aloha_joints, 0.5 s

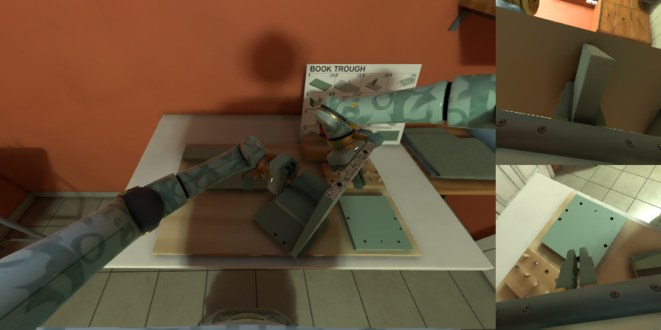R joints 106 29 -127 83 -119 125 -41, 444 -306 127, -47 -48 -75, -70 71 -1, 6. L joints 59 0 -67 61 -73 98 -34, 357 -150 183, -71 -70 1, 0 -2 -100, 15. Torso joints 322. Base. Head 0 50. Camera 149 0 554, 64 0 -77, 0 -100 0
[1.021, 0.001, -1.173, 1.062, -1.275, 1.711, -0.586, 0.13, 1.856, 0.503, -2.223, 1.448, -2.075, 2.181, -0.713, 0.06, 0.322, 0.000, 0.000, 0.000, 0.003, 0.872]

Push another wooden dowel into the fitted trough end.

[1.017, -0.001, -1.170, 1.059, -1.269, 1.716, -0.598, 0.00, 1.781, 0.561, -2.112, 1.386, -1.955, 2.238, -0.469, 0.00, 0.323, 0.000, 0.000, 0.000, 0.003, 0.872]
